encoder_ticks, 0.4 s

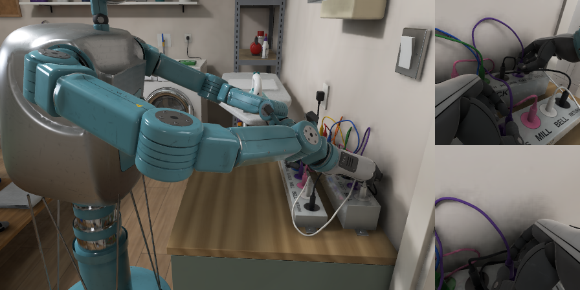R joints 85 35 -88 75 -140 32 -72, 725 -141 80, 32 65 -69, 90 -44 1, 5, tips 19 33 107, 18 61 107, 7 44 70. L joints 72 19 -73 72 78 -30 43, 616 -53 50, -16 -73 -67, -97 24 -2, 5, tips 19 -32 106, 18 -61 107, 6 -43 72. Torso joints 245. Base. Camera 446 -841 436, -7 93 -37, 100 7 0
3016,2443,1049,2902,460,2413,1224,5,19,33,107,18,61,107,7,44,70,2871,2269,1212,2862,2939,1705,2533,5,19,-32,106,18,-61,107,6,-43,72,245,0,0,2048

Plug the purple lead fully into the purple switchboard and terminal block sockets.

3021,2455,1051,2915,468,2415,1220,8,17,30,106,18,64,108,7,44,74,2869,2268,1213,2859,2943,1706,2528,8,17,-30,107,18,-64,108,6,-44,74,246,0,0,2048
